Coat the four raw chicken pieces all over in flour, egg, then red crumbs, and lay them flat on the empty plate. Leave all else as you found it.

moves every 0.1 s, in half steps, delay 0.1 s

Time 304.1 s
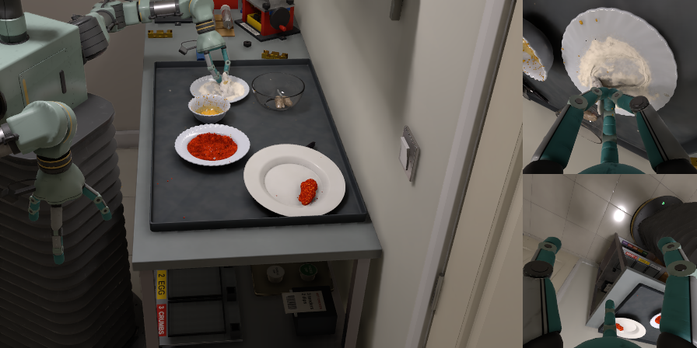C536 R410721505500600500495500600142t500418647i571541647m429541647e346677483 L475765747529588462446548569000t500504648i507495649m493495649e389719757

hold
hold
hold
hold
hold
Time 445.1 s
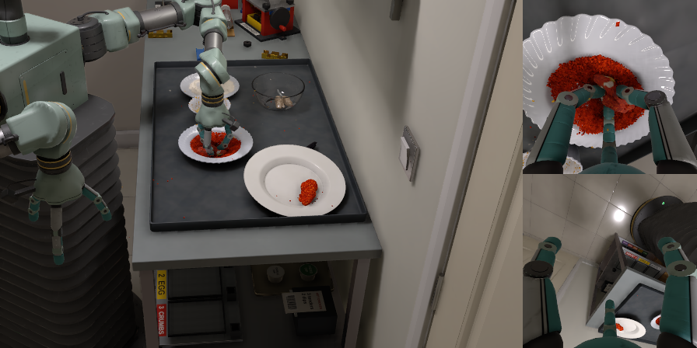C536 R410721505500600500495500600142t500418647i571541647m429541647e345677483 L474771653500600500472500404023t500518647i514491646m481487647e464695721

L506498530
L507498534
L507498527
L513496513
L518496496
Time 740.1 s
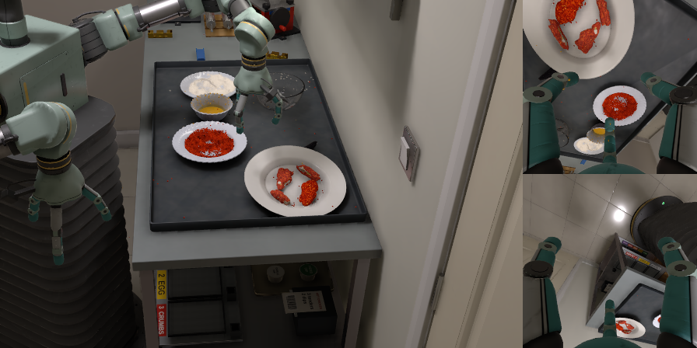C536 R410721505500600500495500600142t500418647i571541647m429541647e345677483 L500730626500600500448500414099t500557647i550471647m450471647e473671692

hold
hold
hold
hold
hold
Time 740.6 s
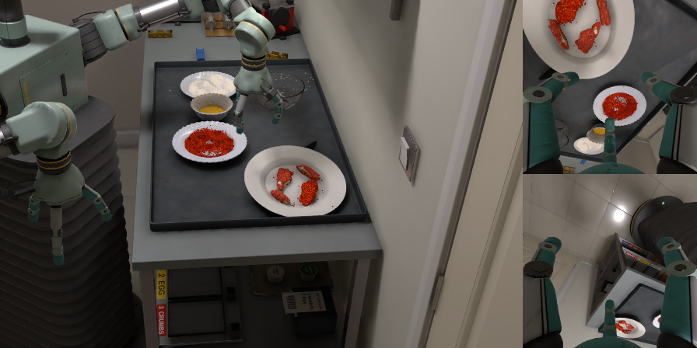C536 R410721505500600500495500600142t500418647i571541647m429541647e345677483 L500730626500600500448500414099t500557647i550471647m450471647e473671692

hold
hold
hold
hold
hold
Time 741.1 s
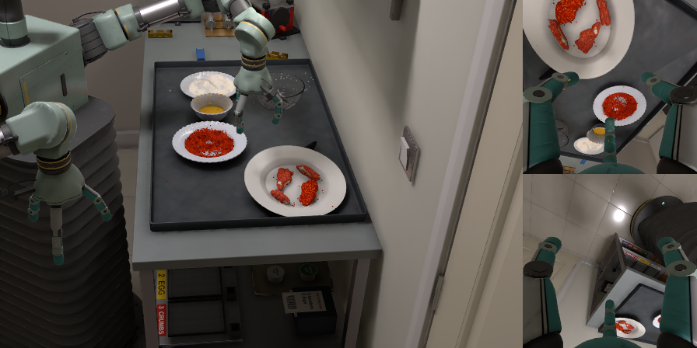C536 R410721505500600500495500600142t500418647i571541647m429541647e345677483 L500730626500600500448500414099t500557647i550471647m450471647e473671692

hold
hold
hold
hold
hold
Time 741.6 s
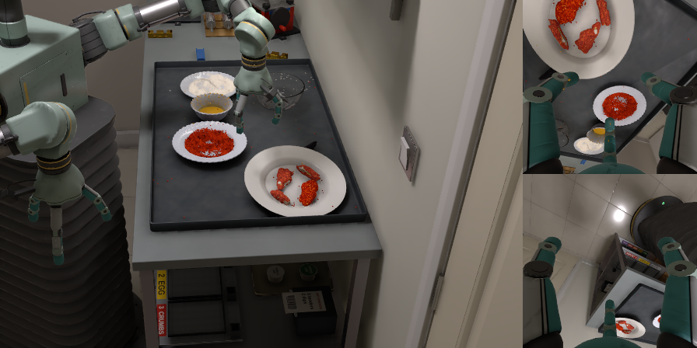C536 R410721505500600500495500600142t500418647i571541647m429541647e345677483 L500730626500600500448500414099t500557647i550471647m450471647e473671692

hold
hold
hold
hold
hold
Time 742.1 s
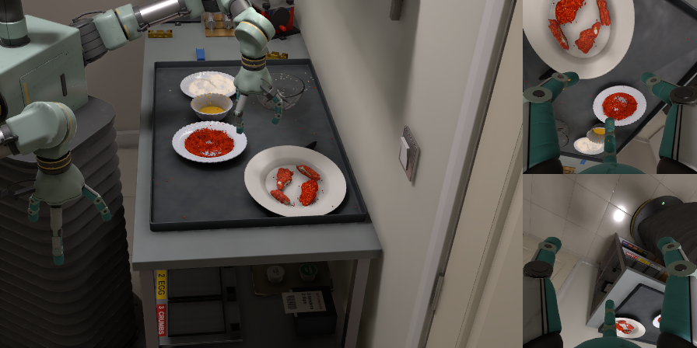C536 R410721505500600500495500600142t500418647i571541647m429541647e345677483 L500730626500600500448500414099t500557647i550471647m450471647e473671692

hold
hold
hold
hold
hold
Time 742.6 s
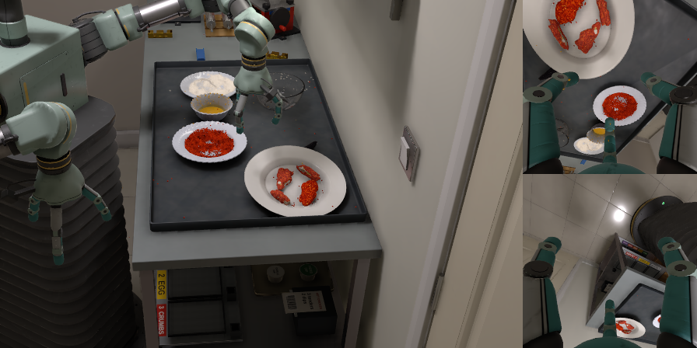C536 R410721505500600500495500600142t500418647i571541647m429541647e345677483 L500730626500600500448500414099t500557647i550471647m450471647e473671692

hold
hold
hold
hold
hold
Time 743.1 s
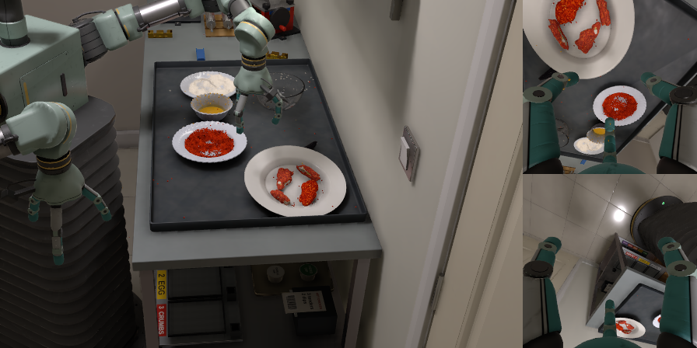C536 R410721505500600500495500600142t500418647i571541647m429541647e345677483 L500730626500600500448500414099t500557647i550471647m450471647e473671692

hold
hold
hold
hold
hold
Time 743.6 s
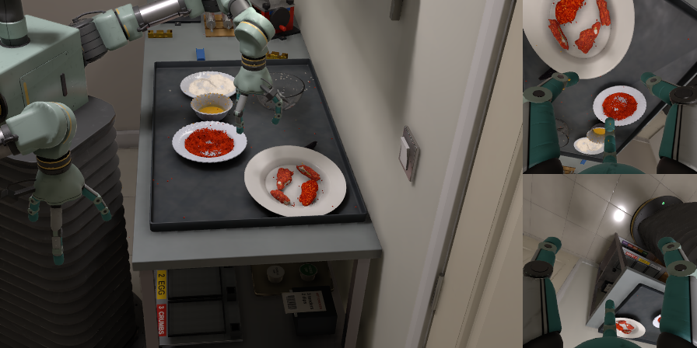C536 R410721505500600500495500600142t500418647i571541647m429541647e345677483 L500730626500600500448500414099t500557647i550471647m450471647e473671692

hold
hold
hold
hold
hold
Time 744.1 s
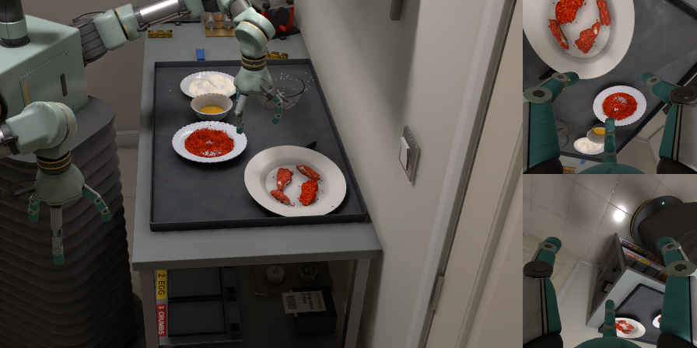C536 R410721505500600500495500600142t500418647i571541647m429541647e345677483 L500730626500600500448500414099t500557647i550471647m450471647e473671692

hold
hold
hold
hold
hold
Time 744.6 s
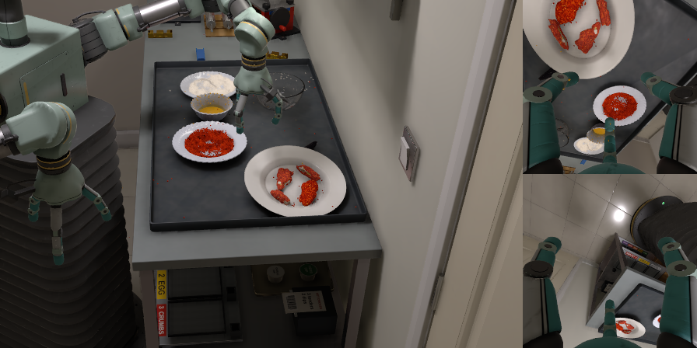C536 R410721505500600500495500600142t500418647i571541647m429541647e345677483 L500730626500600500448500414099t500557647i550471647m450471647e473671692

hold
hold
hold
hold
hold
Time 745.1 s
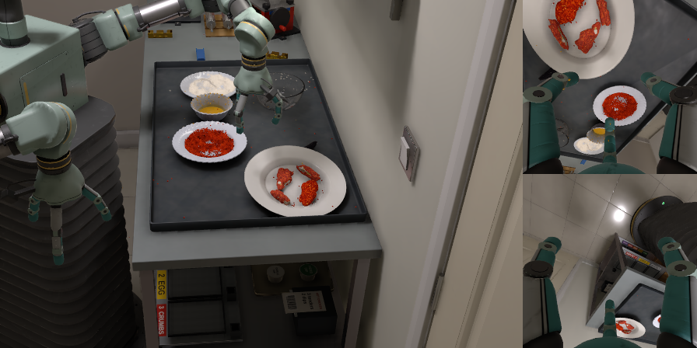C536 R410721505500600500495500600142t500418647i571541647m429541647e345677483 L500730626500600500448500414099t500557647i550471647m450471647e473671692

hold
hold
hold
hold
hold
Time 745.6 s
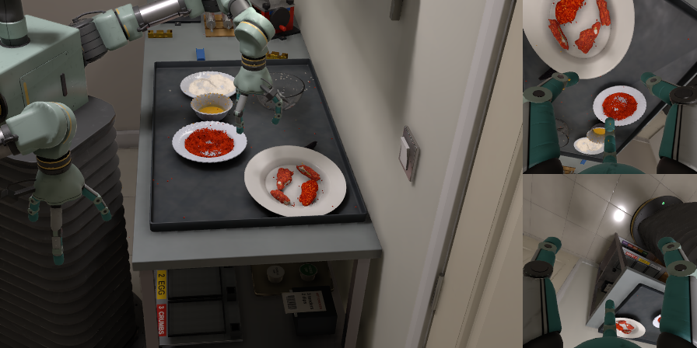C536 R410721505500600500495500600142t500418647i571541647m429541647e345677483 L500730626500600500448500414099t500557647i550471647m450471647e473671692

hold
hold
hold
hold
hold
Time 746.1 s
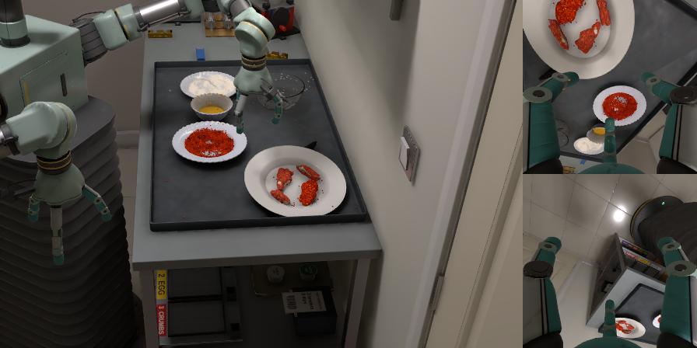C536 R410721505500600500495500600142t500418647i571541647m429541647e345677483 L500730626500600500448500414099t500557647i550471647m450471647e473671692

hold
hold
hold
hold
hold
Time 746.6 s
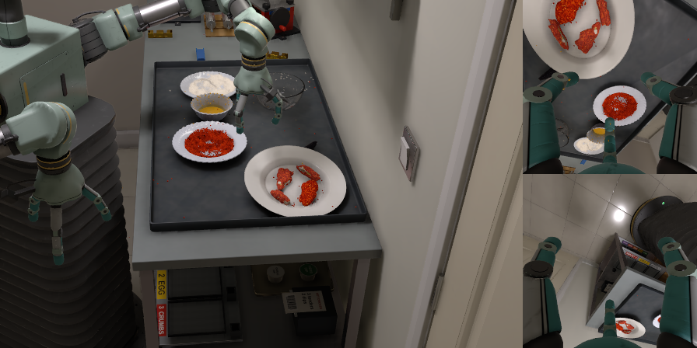C536 R410721505500600500495500600142t500418647i571541647m429541647e345677483 L500730626500600500448500414099t500557647i550471647m450471647e473671692

done
